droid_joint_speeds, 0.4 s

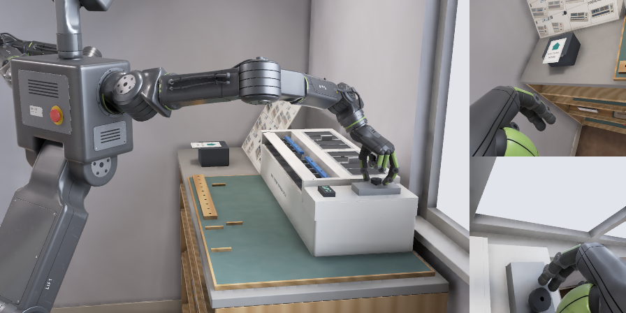R joints -39 104 23 78 66 -70 87, 417 -680 200, -1 0 -100, 13 -99 0, 34, tips 16 22 124, 24 71 125, 7 71 125, -10 41 60, -22 40 54. L joints 123 71 -119 136 64 -69 70, 409 249 250, 1 0 -100, -100 1 -1, 47, tips 15 -16 125, 24 -78 126, 6 -78 126, -10 -40 66, -21 -39 59. Torso joints 451. Base. Camera -947 -1238 639, 78 57 -26, 60 -80 1

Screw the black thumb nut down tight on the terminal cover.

[0.70, -0.82, 0.17, 0.04, 0.00, 0.36, -2.34, 0.65, 0.000, 0.000, 0.000, 0.000, 0.000, 0.000, 0.000, 0.000, 0.000, 0.000, -0.004, 0.010, 0.001, -0.002, 0.009, 0.00, 0.00, 0.00, 0.00, 0.00, 0.00, 0.00, 0.51, 0.000, 0.000, 0.000, 0.000, 0.000, 0.000, 0.000, 0.000, 0.000, 0.000, 0.000, 0.000, 0.000, 0.000, 0.000, 0.000, 0.000, 0.000, 0.000]
